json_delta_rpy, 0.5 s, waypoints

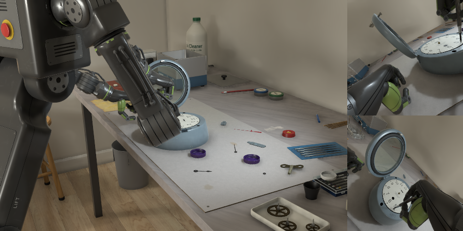R 365 -139 126, 9 -5 -99, 97 -23 10, 0, tips 17 35 107, 19 53 108, 7 45 63, -10 43 56, -22 41 51. L 449 46 25, 16 -34 -93, -83 47 -31, 3, tips 17 -34 107, 18 -60 107, 6 -43 74, -10 -40 66, -21 -39 59. Base. Camera -638 -989 554, 74 59 -33, 61 -79 -4

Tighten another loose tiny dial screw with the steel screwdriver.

{"right": {"position": {"x": 0.0, "y": 1.2, "z": 3.0}, "rotation": {"roll": 0.4, "pitch": 0.0, "yaw": 56.5}, "thumb": {"thumb_x": 1.9, "thumb_y": 12.9, "thumb_z": -6.8}, "index": {"index_x": 3.0, "index_y": -12.9, "index_z": -8.9}, "ring": {"ring_x": -0.2, "ring_y": 0.2, "ring_z": -0.2}, "little": {"little_x": 0.5, "little_y": -0.2, "little_z": 0.6}}, "left": {"position": {"x": -0.2, "y": -1.1, "z": 0.3}, "rotation": {"roll": 0.1, "pitch": 0.0, "yaw": 0.0}, "thumb": {"thumb_x": -0.1, "thumb_y": 0.2, "thumb_z": 0.1}, "index": {"index_x": -0.1, "index_y": -0.2, "index_z": 0.1}, "middle": {"middle_x": -0.1, "middle_y": 0.1, "middle_z": -0.7}, "ring": {"ring_x": 0.0, "ring_y": 0.0, "ring_z": 0.1}, "little": {"little_x": 0.3, "little_y": 0.0, "little_z": 0.1}}, "base": {"forward": 0.1, "left": 0.0, "turn_left": 0.0}}
